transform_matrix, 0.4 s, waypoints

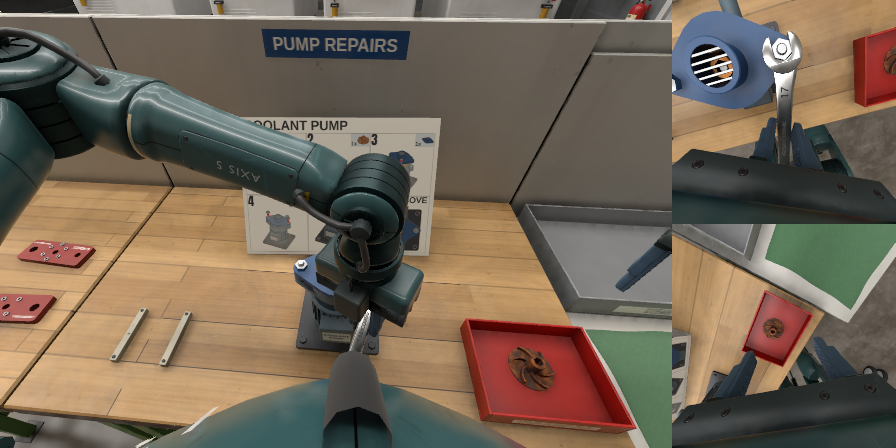R 294 -372 232, -1 1 -100, -80 -60 1, 80. L 300 -29 163, -1 -4 -100, -50 -86 4, 22. Base. Head 3 45. Camera 109 -1 531, 71 4 -70, 5 -100 -1
right matrix: 0.601 -0.799 -0.014 0.294 -0.799 -0.601 0.006 -0.372 -0.013 0.008 -1.000 0.232; gripper: 0.080
left matrix: 0.864 -0.503 -0.015 0.300 -0.503 -0.863 -0.041 -0.029 0.008 0.043 -0.999 0.163; gripper: 0.022
base: 0.000 0.000 0.000
head: 0.050 0.780

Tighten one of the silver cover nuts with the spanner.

right matrix: 0.601 -0.799 -0.015 0.295 -0.799 -0.601 0.001 -0.367 -0.010 0.012 -1.000 0.234
left matrix: 0.909 -0.418 -0.008 0.302 -0.418 -0.909 0.007 -0.021 -0.010 -0.004 -1.000 0.163; gripper: 0.001
base: 0.000 0.000 0.001
head: 0.049 0.779
